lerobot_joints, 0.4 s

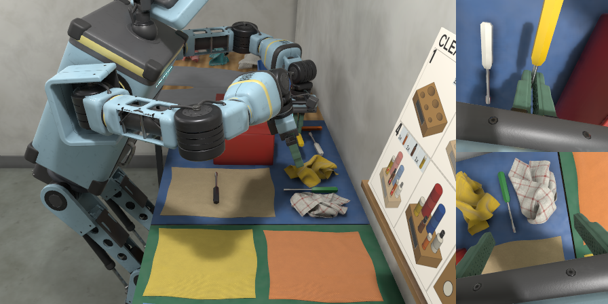R joints 125 34 -91 106 -103 82 -116, 559 -126 176, 35 4 -94, 15 -99 1, 110. L joints 119 36 -99 88 -88 81 -29, 566 204 81, -1 -1 -100, -99 -16 1, 5. Torso joints 384. Base. Camera 529 -1213 769, -12 87 -48, 99 14 0
{"right_j1.pos": 124.7, "right_j2.pos": 34.4, "right_j3.pos": -91.5, "right_j4.pos": 105.6, "right_j5.pos": -103.4, "right_j6.pos": 81.8, "right_j7.pos": -116.4, "right_grip.pos": 100, "left_j1.pos": 119.5, "left_j2.pos": 36.2, "left_j3.pos": -99.0, "left_j4.pos": 87.7, "left_j5.pos": -88.4, "left_j6.pos": 81.4, "left_j7.pos": -29.3, "left_grip.pos": 4, "t1.pos": 384.0, "forward.pos": 0.0, "left.pos": 0.0, "turn_left.pos": 0.0}

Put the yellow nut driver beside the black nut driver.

{"right_j1.pos": 124.6, "right_j2.pos": 34.5, "right_j3.pos": -91.5, "right_j4.pos": 105.6, "right_j5.pos": -103.5, "right_j6.pos": 81.7, "right_j7.pos": -116.4, "right_grip.pos": 100, "left_j1.pos": 125.2, "left_j2.pos": 34.7, "left_j3.pos": -95.3, "left_j4.pos": 93.3, "left_j5.pos": -84.2, "left_j6.pos": 87.9, "left_j7.pos": -23.6, "left_grip.pos": 0, "t1.pos": 384.1, "forward.pos": 0.0, "left.pos": 0.0, "turn_left.pos": 0.0}
